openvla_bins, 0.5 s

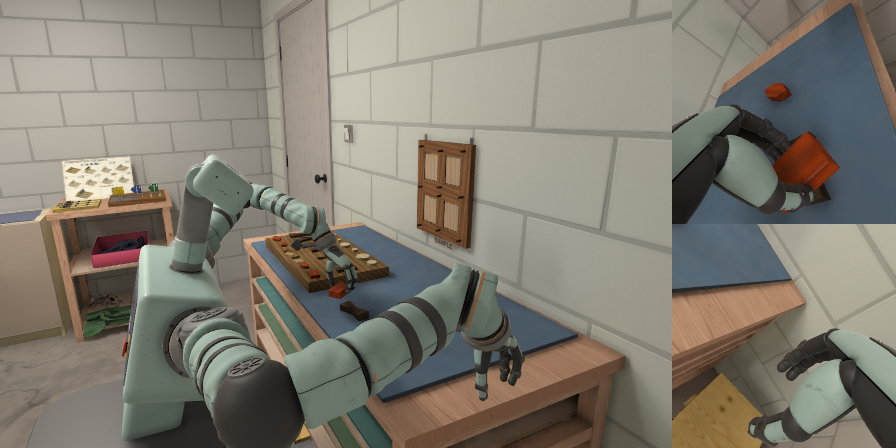R 245 246 657, 5 97 23, 78 -18 59, 50, tips 13 8 104, 17 70 106, 4 71 105. L 14 173 1171, 3 97 26, -84 -11 53, 33, tips 13 -15 104, 18 -60 105, 4 -61 105. Base. Camera 568, -3 -96 -27

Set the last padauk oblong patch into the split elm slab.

128 128 128 128 128 128 159 128 128 128 128 128 128 128 128 128 92 106 214 126 62 110 58 128 130 128 127 127 128 128 127 128 128 128 128
